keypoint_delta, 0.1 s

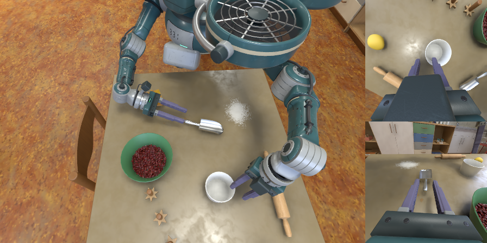R -4 604 378, 93 31 -22, -23 0 -97, 36. L 158 563 105, -28 96 -9, -73 -15 66, 32. Camera 1249, 0 86 50, 100 0 0

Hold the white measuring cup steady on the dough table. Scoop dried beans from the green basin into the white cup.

R500500501 L499500501500501496500500497
